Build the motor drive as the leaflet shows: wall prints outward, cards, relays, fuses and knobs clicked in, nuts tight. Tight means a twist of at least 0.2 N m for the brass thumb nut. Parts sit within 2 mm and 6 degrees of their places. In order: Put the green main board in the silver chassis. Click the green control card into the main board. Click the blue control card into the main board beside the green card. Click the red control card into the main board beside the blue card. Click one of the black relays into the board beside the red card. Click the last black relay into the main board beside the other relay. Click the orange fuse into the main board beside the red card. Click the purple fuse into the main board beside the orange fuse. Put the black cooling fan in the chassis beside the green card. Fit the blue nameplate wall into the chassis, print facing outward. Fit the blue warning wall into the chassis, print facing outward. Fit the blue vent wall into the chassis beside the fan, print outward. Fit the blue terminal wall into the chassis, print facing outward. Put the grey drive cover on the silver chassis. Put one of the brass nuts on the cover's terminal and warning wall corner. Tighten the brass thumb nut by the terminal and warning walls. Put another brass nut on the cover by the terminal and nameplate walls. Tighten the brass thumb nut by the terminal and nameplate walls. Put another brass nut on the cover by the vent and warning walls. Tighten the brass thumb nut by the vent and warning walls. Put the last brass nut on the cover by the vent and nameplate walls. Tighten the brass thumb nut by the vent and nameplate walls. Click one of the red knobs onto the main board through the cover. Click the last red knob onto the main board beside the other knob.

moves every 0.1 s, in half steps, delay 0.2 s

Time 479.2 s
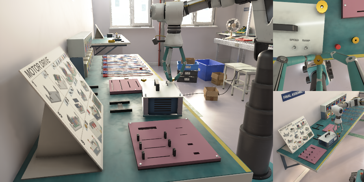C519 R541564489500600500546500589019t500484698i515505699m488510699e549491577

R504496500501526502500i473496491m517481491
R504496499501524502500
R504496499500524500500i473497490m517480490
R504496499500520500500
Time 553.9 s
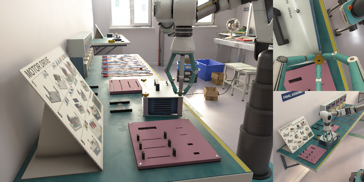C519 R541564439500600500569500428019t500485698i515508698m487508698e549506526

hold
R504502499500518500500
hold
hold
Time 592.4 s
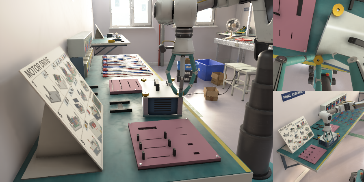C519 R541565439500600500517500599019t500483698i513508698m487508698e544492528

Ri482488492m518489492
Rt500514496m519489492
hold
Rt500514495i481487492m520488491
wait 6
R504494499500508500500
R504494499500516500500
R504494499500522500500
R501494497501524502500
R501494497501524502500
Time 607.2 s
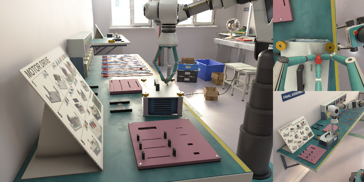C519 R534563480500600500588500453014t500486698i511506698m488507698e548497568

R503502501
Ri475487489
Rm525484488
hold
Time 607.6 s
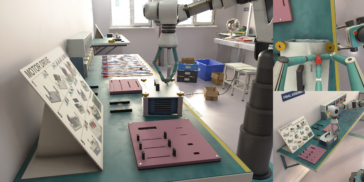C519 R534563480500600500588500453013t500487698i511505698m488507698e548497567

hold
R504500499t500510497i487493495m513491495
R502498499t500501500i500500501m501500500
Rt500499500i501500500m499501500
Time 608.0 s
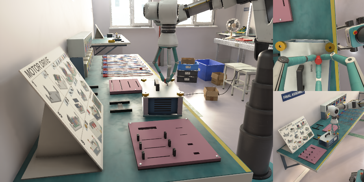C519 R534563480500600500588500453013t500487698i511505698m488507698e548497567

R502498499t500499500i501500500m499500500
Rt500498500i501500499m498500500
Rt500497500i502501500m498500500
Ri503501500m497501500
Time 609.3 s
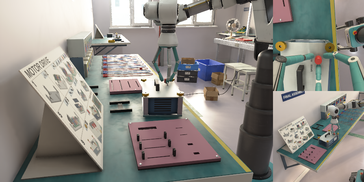C519 R534563480500600501588500453028t500480700i518510700m482510700e548497567

hold
hold
hold
R503496497
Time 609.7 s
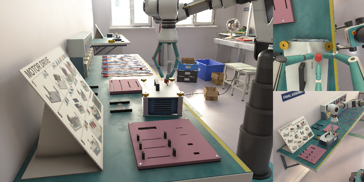C519 R534558480500600500588500453028t500479700i518510700m482510700e547495567

hold
hold
R502498499
Rt500505500i495497500m505497500
hold
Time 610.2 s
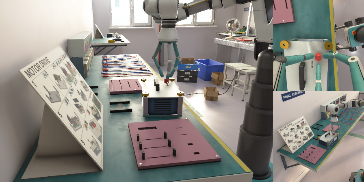C519 R534558480500600501588500453028t500479700i518510700m482510700e547495567

R504500499t500506500i495497500m505497500
Rt500505500i495497500m505497500
Rt500505500i495497500m505497500
R503500497t500505500i495497500m505497500
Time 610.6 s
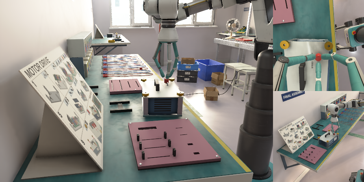C519 R534558480500600501588500453016t500485700i513507700m487507700e547495567

Rt500510496i488493495m512493495
Rt500502500i499499500m501499500
R504500499
R504504499
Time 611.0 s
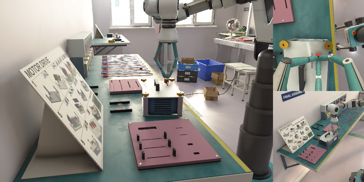C519 R534559480500600501588500453000t500493698i505503698m495503698e547495567

R502508499
R502512499
R502516499
R502522499
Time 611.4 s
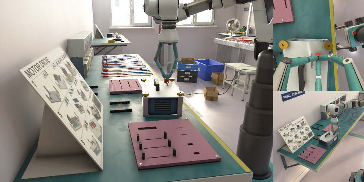C519 R534559480500600500588500453003t500492699i507504700m493504699e547495567

R502526499m499500501
R503528501m499500501
R503530501
Ri498499500m500500501
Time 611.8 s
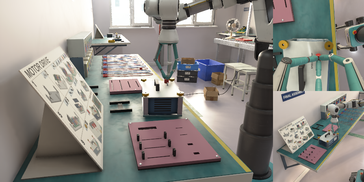C519 R534560480499600500588500452004t500492699i508504699m493504699e547495567

R502524499t500504499i493496497m505497498
R502518499t500505498i491495496m507495497
R502508499
R504498499499500498500i491494497
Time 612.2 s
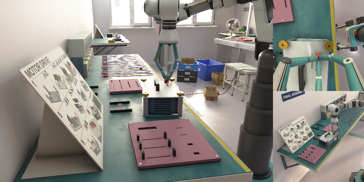C519 R534560480499600500588501452002t500493698i508505699m495504698e547496567

R504492499m504497499
R504492499
hold
Rt500504499i493496497m506497498
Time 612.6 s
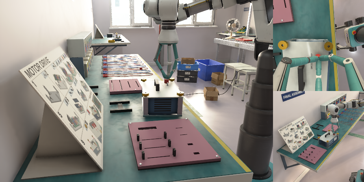C519 R534560480500600500588500453000t500494698i506504699m496503698e547496567

R504496499t500496502i502501501m497502502
Rt500500501i497499500m502499500
Rt500498501i502501501m497502501
Rt500498500i503502500
R502490499t500492500i508505500m492505500
R503478501t500488500i511507500m489507500
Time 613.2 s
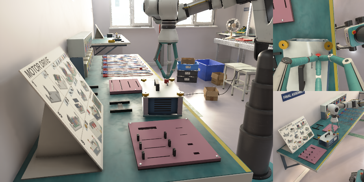C519 R534559480500600500588500452001t500492699i506503699m494503699e547495567

R501474508t500488500i511506500m489507500
R501480519
R498490530500502500500
R496496540
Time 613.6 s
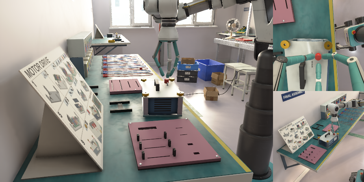C519 R534556480500600500588500452026t500480699i516510699m484510699e547494568

R494500558500504500500
R491504580
R486506605500506500500
R481508628500506500500
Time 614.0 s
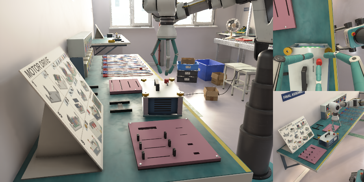C519 R533556487500600500587500452033t500477699i520511699m481512699e549493574

R480508642502506499500
R480510648502506499500
R478508649500506500500
R479510651501508502500
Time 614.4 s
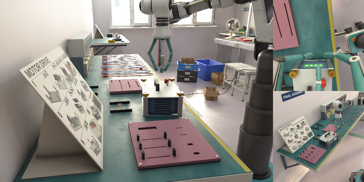C519 R530557508500600500586500449033t500477699i520511699m481512699e557491592

R479508651501508502500
R478508649
R478508649502506499500
R478510649502508499500
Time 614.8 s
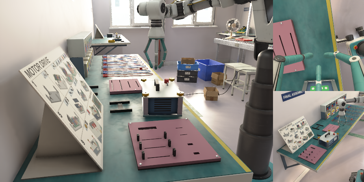C519 R526559534500600499583500445033t500477699i520511699m481512699e571485611

R479508651502508499500
R477508651501508502500
R479508651501506502500
R478508649501506502500
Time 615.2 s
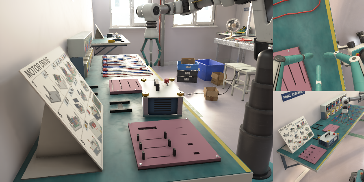C519 R521561561501600500581499442033t500477699i520511699m481512699e584479622

R478508649501506502500
R478508649500508500500
R479508651503508501500
R479508651503508501500
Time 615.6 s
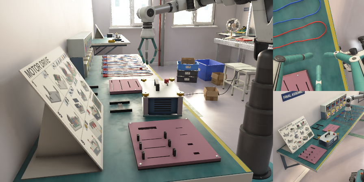C519 R517563587500600500579500439033t500477699i520511699m481512699e594473629

R481508639503506501500
R482506626501506502500
R486506605
R488506588501504502500
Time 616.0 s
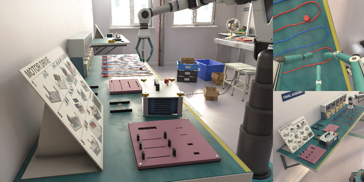C519 R513565613500600500576500435033t500477699i520511699m481512699e598470631

R490508576
R490512572502504499500
R493520569502504499500
R493532562
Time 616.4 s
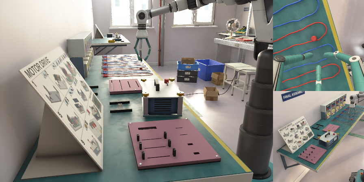C519 R510567630500600499575500433033t500477699i520511699m481512699e598471630

R497538544
R499540526501502502500
R501528508
R503514503
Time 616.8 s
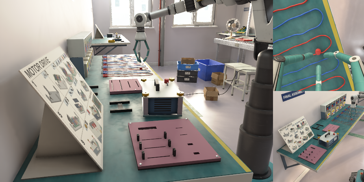C519 R508572642501600500573499432033t500477699i520511699m481512699e594475628

hold
hold
hold
hold
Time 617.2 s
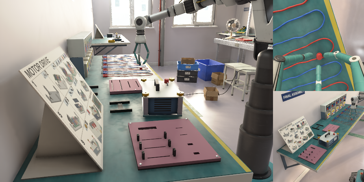C519 R508576643500600500573500432033t500477699i520511699m481512699e594476628

hold
R503494497
R502494495
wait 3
R505512496
R506528493e488512492
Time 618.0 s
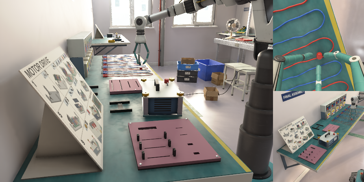C519 R508576643500600500573500431033t500477699i520511699m481512699e594476628

R507540491
R504538494
R505526496
hold
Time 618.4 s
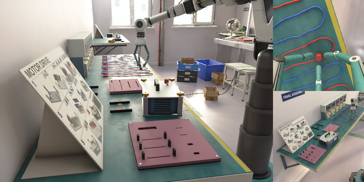C519 R509581642500600500573500432033t500477699i520511699m481512699e593477627

R504500499
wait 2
Rt500505500i496498500m503497500
Rt500509500
Rt500504500m504498500
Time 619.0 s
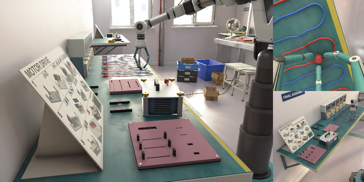C519 R509584642500600500573500432033t500477699i520511699m481512699e592478627

Rt500504500i496498500m504498500
Rt500502500m504498500
Ri497498500m504498500
Rt500505499i494496498m507496498
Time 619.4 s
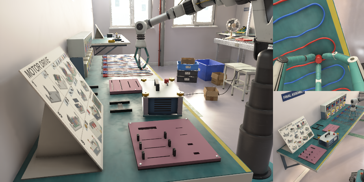C519 R509584642500600500573500432022t500483699i516509699m485509699e592478627

Rt500513495i484491493m516490493
Rt500520492i474486488m525485488
Rt500518493i477487490m523487490
Rt500518493i476486489m524486489
